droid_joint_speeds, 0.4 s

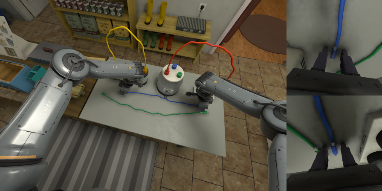R joints 89 18 -130 65 -69 1 -131, 568 -306 18, 0 -37 -93, 100 1 0, 35. L joints 91 11 -134 69 -69 6 -116, 543 251 18, -3 38 -93, -100 -9 0, 35. Torso joints 584. Base. Camera 219 15 735, 41 11 -91, 25 -97 0

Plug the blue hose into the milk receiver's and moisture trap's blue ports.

[0.00, 0.00, 0.00, 0.00, 0.00, 0.00, 0.00, 1.00, 0.00, 0.00, 0.00, 0.00, 0.00, 0.00, 0.00, 1.00, 0.000, 0.000, 0.000, 0.000]
